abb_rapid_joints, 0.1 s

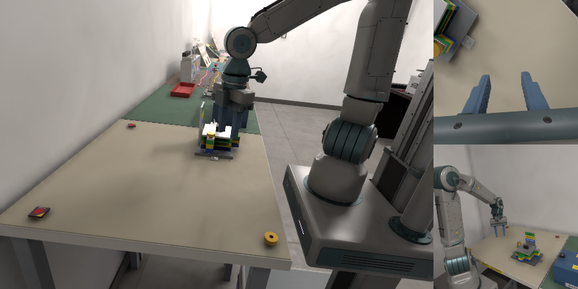R joints -56 -5 -51 128 -5 55 144, 389 12 137, 1 0 -100, -68 73 0, 40. Torso joints 456. Camera 402 645 393, 2 -90 -43, -99 -7 10
MoveAbsJ [-55.9,-4.9,-51.4,127.6,-4.6,55.1,144.1], vmax, fine, tool0;
g_MoveTo 40.4;
Set_torso [456.3];

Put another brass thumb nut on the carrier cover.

MoveAbsJ [-60.4,-7.5,-46.5,129.7,-6.3,55.7,130.2], vmax, fine, tool0;
